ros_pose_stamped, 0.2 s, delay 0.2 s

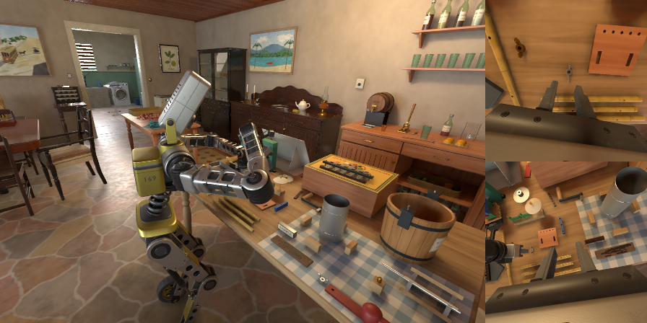R 423 -183 320, 53 11 -84, 21 -98 0, 37. L 426 64 90, 1 0 -100, 3 -100 0, 33. Base. Camera -82 -978 729, 40 83 -39, 90 -43 2
right_pose: {position: {x: 0.4228, y: -0.1835, z: 0.3203}, orientation: {x: -0.953, y: -0.102, z: -0.283, w: 0.030}}
right_gripper: {position: 0.0369}
left_pose: {position: {x: 0.4264, y: 0.0636, z: 0.0896}, orientation: {x: -1.000, y: -0.015, z: -0.005, w: 0.002}}
left_gripper: {position: 0.0326}
base: {forward: 0.0000, left: 0.0000, turn_left: 0.000}

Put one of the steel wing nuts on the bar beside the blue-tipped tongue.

right_pose: {position: {x: 0.4226, y: -0.1834, z: 0.3203}, orientation: {x: -0.953, y: -0.102, z: -0.283, w: 0.030}}
left_pose: {position: {x: 0.4265, y: 0.0607, z: 0.0844}, orientation: {x: -1.000, y: -0.018, z: -0.003, w: 0.002}}
base: {forward: -0.0003, left: 0.0000, turn_left: 0.000}
